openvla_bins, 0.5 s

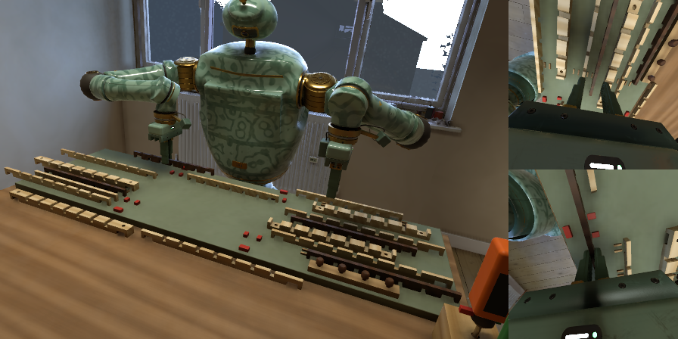R -276 -33 1038, -8 92 39, -36 34 -87, 7. L 183 46 766, -8 92 39, -36 34 -87, 30. Base. Camera 1231, 8 -92 -39

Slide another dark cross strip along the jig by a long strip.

55 100 149 128 128 128 0 128 128 128 128 128 128 70 128 128 128
